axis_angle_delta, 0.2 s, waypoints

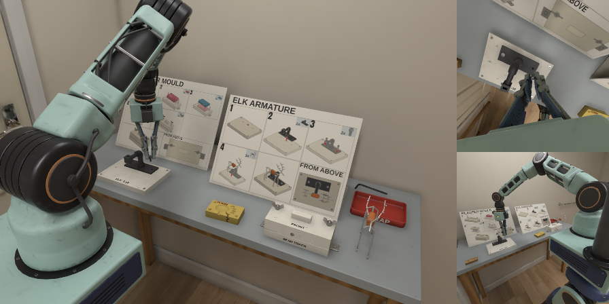R 523 268 93, -2 0 -100, 71 -71 -1, 8. Camera -207 -438 636, 77 43 -48, 50 -87 2

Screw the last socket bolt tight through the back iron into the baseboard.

position: 0.6 -0.2 -1.7; rotation: 0.10 -0.25 0.96 1.5; gripper: 0.0
